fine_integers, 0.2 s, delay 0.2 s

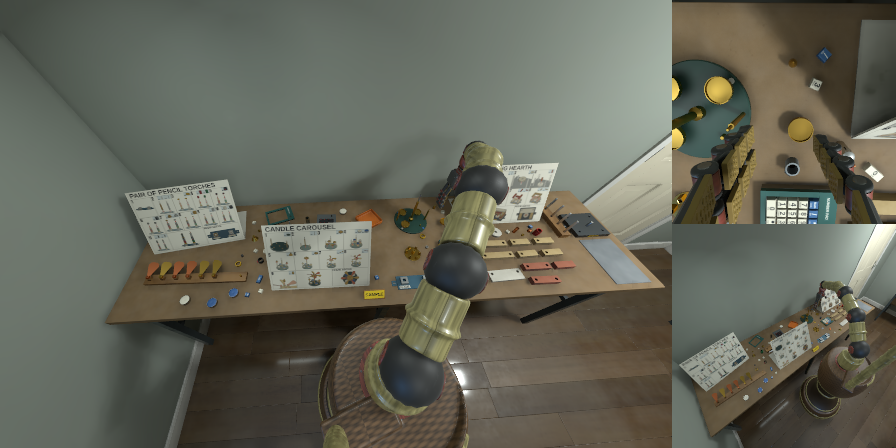R 546 -612 147, 0 0 -100, -26 -97 0, 60. Base. Camera 48 156 938, 57 -22 -79, -36 -93 0
54584,-61227,14733,-31114,4063,39,5955,0,0,0

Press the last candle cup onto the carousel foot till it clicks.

54005,-65382,10211,-29576,10627,-100,5955,-4,3,-4
